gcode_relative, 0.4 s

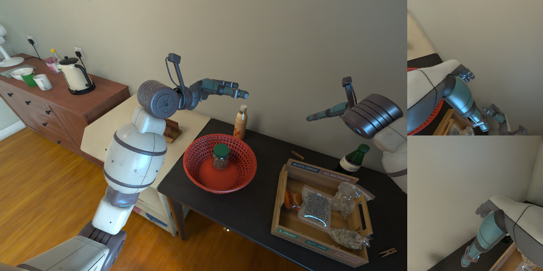R 767 -317 1109, 61 34 -72, 48 -88 -1, 119, tips 21 -14 152, 30 130 154, 6 130 155. L 662 20 1228, 20 -97 -9, -90 -22 38, 119, tips 21 13 152, 30 -130 154, 6 -130 154. Base. Head 12 44. Camera 140 15 1528, 70 15 -69, 21 -98 0

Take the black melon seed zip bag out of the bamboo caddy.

M100 (base) -0.2 47.0 -10.8
